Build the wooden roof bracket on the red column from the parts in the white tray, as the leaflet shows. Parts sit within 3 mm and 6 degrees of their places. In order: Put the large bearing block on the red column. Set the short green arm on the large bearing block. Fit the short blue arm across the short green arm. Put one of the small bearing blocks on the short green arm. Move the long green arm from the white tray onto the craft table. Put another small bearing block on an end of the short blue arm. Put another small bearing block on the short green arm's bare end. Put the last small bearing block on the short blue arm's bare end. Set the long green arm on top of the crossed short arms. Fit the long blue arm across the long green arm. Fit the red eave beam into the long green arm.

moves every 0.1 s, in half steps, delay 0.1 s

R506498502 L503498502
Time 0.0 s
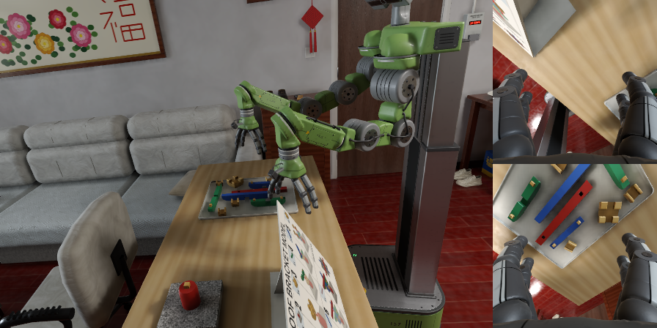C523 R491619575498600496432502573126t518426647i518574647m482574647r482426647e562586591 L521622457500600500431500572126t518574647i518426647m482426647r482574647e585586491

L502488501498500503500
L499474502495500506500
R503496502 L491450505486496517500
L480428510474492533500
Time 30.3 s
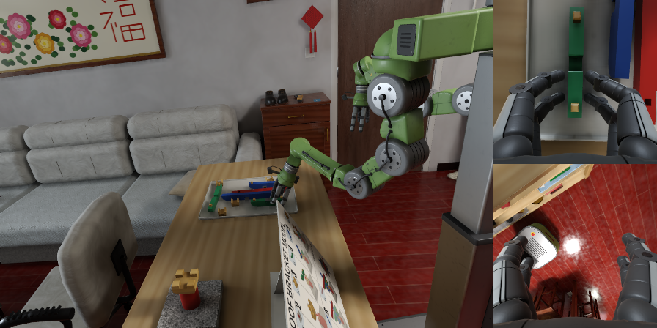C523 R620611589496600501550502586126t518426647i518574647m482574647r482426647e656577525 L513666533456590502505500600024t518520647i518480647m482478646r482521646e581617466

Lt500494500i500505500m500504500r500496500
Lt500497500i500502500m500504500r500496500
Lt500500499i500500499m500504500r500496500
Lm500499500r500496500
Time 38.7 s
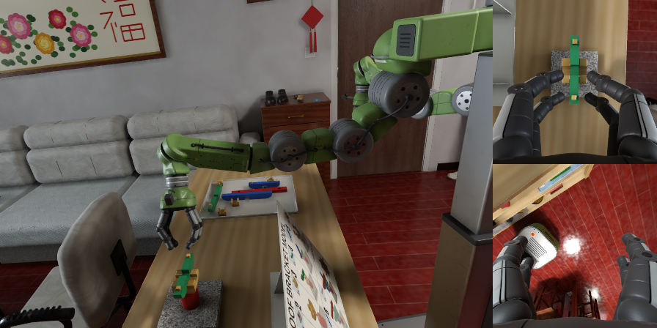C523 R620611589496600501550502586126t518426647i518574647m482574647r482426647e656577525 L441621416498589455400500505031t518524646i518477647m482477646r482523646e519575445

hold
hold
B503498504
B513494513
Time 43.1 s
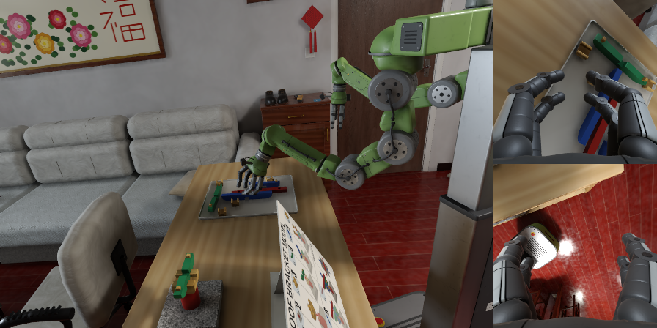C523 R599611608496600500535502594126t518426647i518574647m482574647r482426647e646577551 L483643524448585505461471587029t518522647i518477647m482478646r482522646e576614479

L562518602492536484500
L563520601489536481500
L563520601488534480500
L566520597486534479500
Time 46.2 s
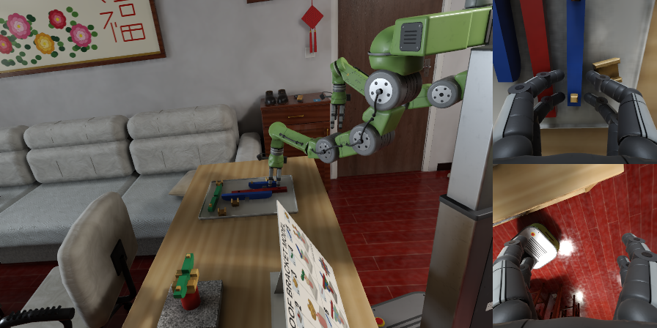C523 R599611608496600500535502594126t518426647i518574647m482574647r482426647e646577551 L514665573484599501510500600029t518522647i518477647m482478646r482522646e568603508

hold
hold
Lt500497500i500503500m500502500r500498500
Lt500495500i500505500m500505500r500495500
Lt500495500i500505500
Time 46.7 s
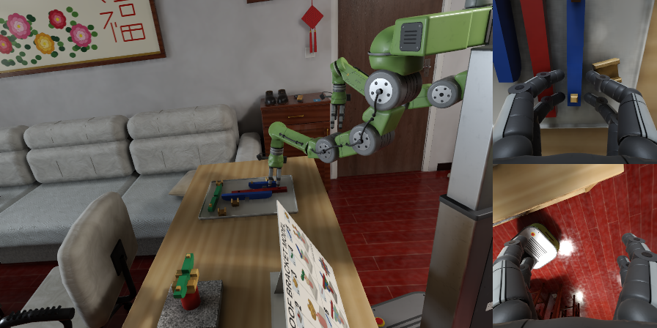C523 R599611608496600500535502594126t518426647i518574647m482574647r482426647e646577551 L514665573484599501510500600028t518522647i518478647m482478646r482522646e568603508

Lt500495500i500505500m500505500r500495500
Lt500495500i500505500m500505500r500495500
Lt500499500i500501500m500505500r500495500
Lt500497499i500505498m500504499r500496499
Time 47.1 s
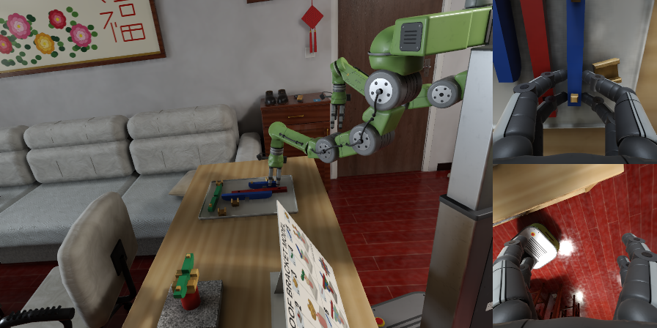C523 R599611608496600500535502594126t518426647i518574647m482574647r482426647e646577551 L514665573484599501510500600017t518516647i518483647m482483647r482516647e568603508

Lt500493497i500512495m500510496r500490496
Lt500488495i500517493m500516493r500484493
Lt500488495i500517493m500516493r500484493
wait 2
L502494497
L501480498
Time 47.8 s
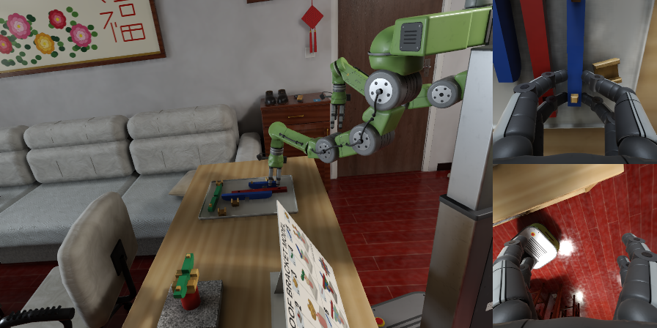C523 R599611609496600500535502594126t518426647i518574647m482574647r482426647e646577551 L514665573484599501510500600015t518515646i518484646m482484646r482515646e568603508

L498462493
L484448465503500502500
L466442430506500505500
L453450405506498505500
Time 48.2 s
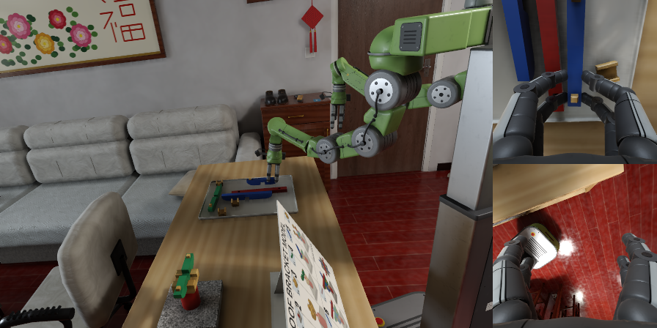C523 R599611609496600500535502594126t518426647i518574647m482574647r482426647e646577551 L511658568483599503510499599015t518515646i518484646m482484646r482515646e568602506

L445458391505498507500
L445468386502498507500
L444472383502498507500
L444474383501498506500
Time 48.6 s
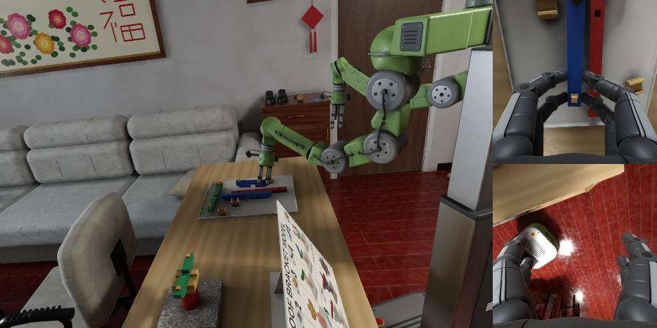C523 R599611608496600500535502594126t518426647i518574647m482574647r482426647e646577551 L500649546479597507509495599015t518515646i518484646m482484646r482515646e569605492

L446474384499500507500
L449472384499500507500
L450474382498498506500
L453474382496498505500
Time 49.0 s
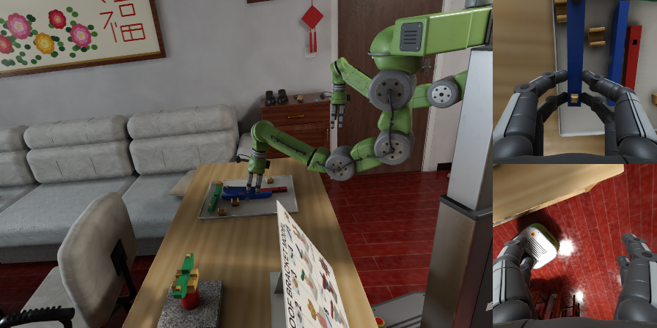C523 R599611608496600500535502594126t518426647i518574647m482574647r482426647e646577551 L488644522475596508509494599015t518515646i518484646m482484646r482515646e569607481

L453474382496498505500
L454472380495498503500
L455472379495498503500
L457472380495498503500
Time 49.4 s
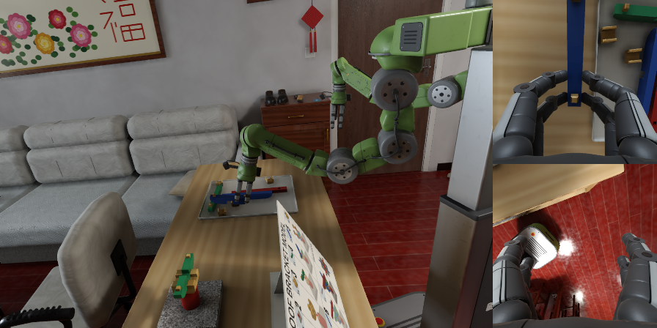C523 R599611608496600500535502594126t518426647i518574647m482574647r482426647e646577551 L477638494472596505508497600015t518515646i518484646m482484646r482515646e565604472

L459474381494498501500
L461472381494498501500
L463472379496498499500
L464472378494498498500
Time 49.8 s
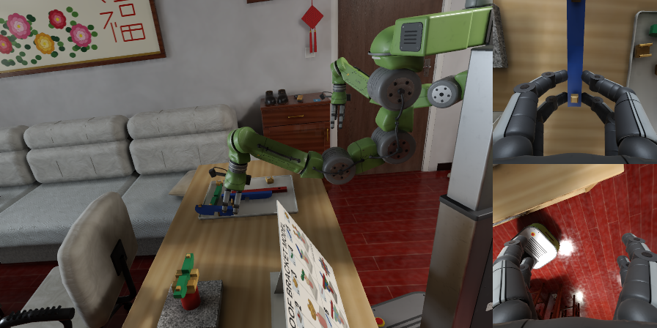C523 R599611608496600500535502594126t518426647i518574647m482574647r482426647e646577552 L469634472472596502507499600015t518515646i518484646m482484646r482515646e560601467

L464472378495498496500
L467472377497498495500
L469472377497498495500
L469472377498498496500
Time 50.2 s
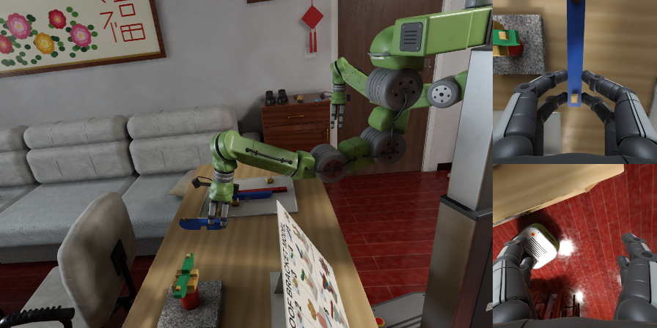C523 R599611608496600500535502594126t518426647i518574647m482574647r482426647e646577552 L461629446476597500506501600015t518515646i518484646m482484646r482515646e550594458

L472476377499498494500
L473480375499498494500
L475492379501498493500
L479510397501498493500
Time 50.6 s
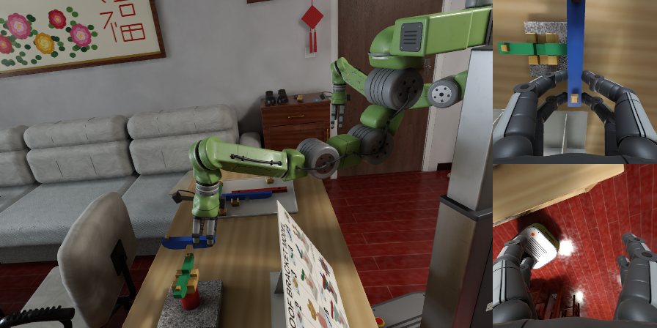C523 R599611608496600500535502594126t518426647i518574647m482574647r482426647e646577552 L455625420481598500505501600015t518515646i518484646m482484646r482515646e540583446

L486526420501500496500
L495532455500500497500
L500526484
L502514501
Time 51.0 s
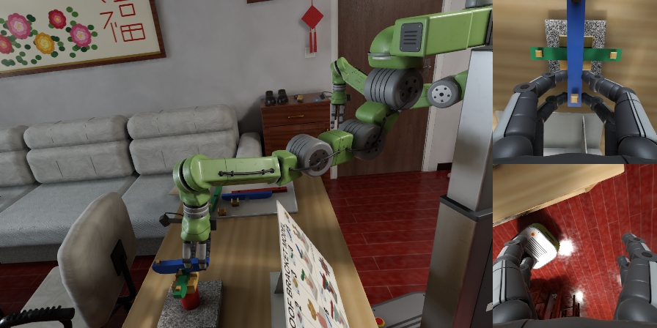C523 R599611608496600500535501594126t518426647i518574647m482574647r482426647e646577552 L453630406485599501504500600015t518515646i518484646m482484646r482515646e533576436

L503506502
hold
hold
hold
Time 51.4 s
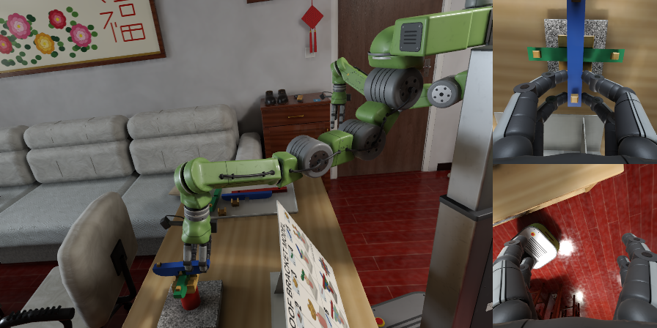C523 R599611609496600500535502594126t518426647i518574647m482574647r482426647e646577552 L453632406485599500504500600015t518515646i518484646m482484646r482515646e533577436

L503500500500500503500
L504504501502502504500
L506508499
L506508499502500501500
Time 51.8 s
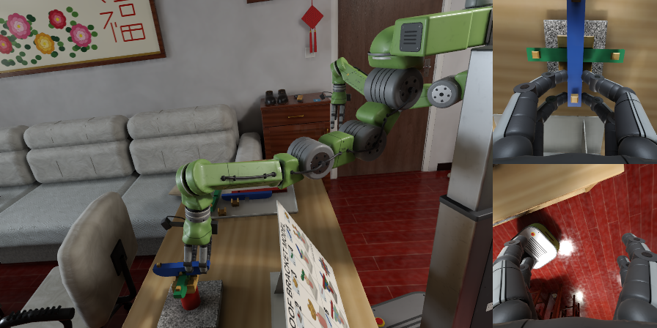C523 R599611608496600500535502594126t518426647i518574647m482574647r482426647e646577552 L453633406483599501505500600015t518515646i518484646m482484646r482515646e534579436

L503510500
L503510500
L503508500
L503508500
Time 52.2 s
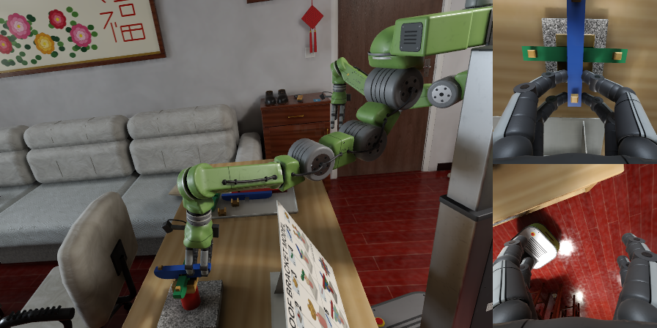C523 R599611608496600500535502594126t518426647i518574647m482574647r482426647e646577552 L453635406483599501505499600015t518515646i518484646m482484646r482515646e534579436

L503508500
L504508498i500515494r500484493
L504510498
L501508498
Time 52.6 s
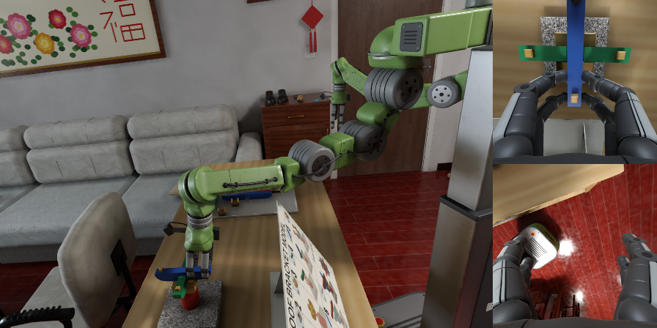C523 R599611608496600500535502594126t518426647i518574647m482574647r482426647e646577552 L453637406483599501505499600015t518515646i518484646m482484646r482515646e534580436

L501508498
L503508500
hold
hold
